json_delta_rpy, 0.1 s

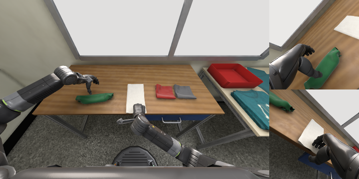R 368 -11 850, 23 -1 -97, 97 0 23, 40, tips 15 19 125, 21 75 126, 4 74 125, -13 75 122, -28 77 110. L 502 290 971, 0 0 -100, -98 21 0, 83, tips 15 2 125, 21 -96 126, 4 -95 125, -12 -96 122, -28 -97 106. Base. Head 0 49. Camera 72 2 1445, 66 0 -76, 0 -100 0

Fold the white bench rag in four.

{"right": {"position": {"x": -2.0, "y": 0.5, "z": -2.5}, "rotation": {"roll": 0.4, "pitch": -2.9, "yaw": 0.0}}, "left": {"grip": 0.87}}
